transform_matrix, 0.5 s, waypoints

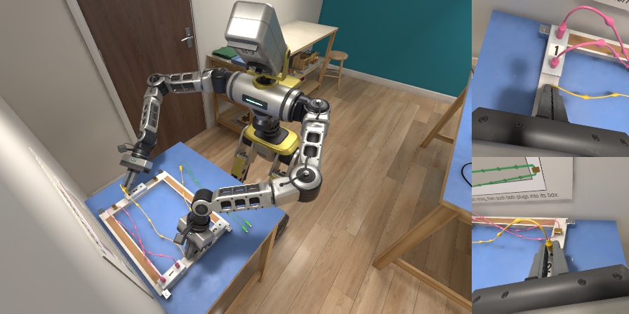R 602 -251 73, 81 25 -53, 29 -96 0, 10. L 623 114 37, 45 -2 -89, -5 -100 -1, 1. Base. Camera 736 403 741, -55 -44 -71, -62 79 -1
right matrix: 0.502 0.293 0.814 0.602 0.156 -0.956 0.248 -0.251 0.851 0.003 -0.525 0.073; gripper: 0.010
left matrix: 0.890 -0.055 0.454 0.623 -0.053 -0.998 -0.016 0.114 0.454 -0.010 -0.891 0.037; gripper: 0.001
base: 0.000 0.000 0.000

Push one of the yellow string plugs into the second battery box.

right matrix: 0.500 0.293 0.815 0.598 0.156 -0.956 0.248 -0.247 0.852 0.003 -0.524 0.041; gripper: 0.000
left matrix: 0.890 -0.055 0.453 0.623 -0.053 -0.998 -0.016 0.114 0.453 -0.010 -0.891 0.036; gripper: 0.000
